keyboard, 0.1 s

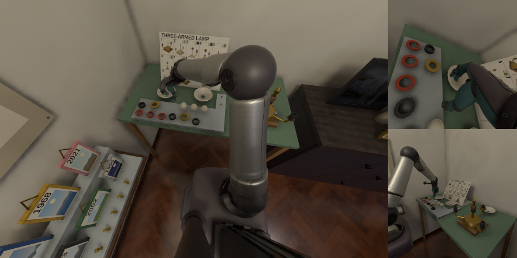R -142 548 540, 0 100 0, -78 0 63, 66, tips 15 6 124, 24 87 125, 6 87 125, -10 40 66, -22 39 59. Base. Camera 1426, 0 87 50, 100 0 0

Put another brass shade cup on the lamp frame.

> a22 f6 s3 q1
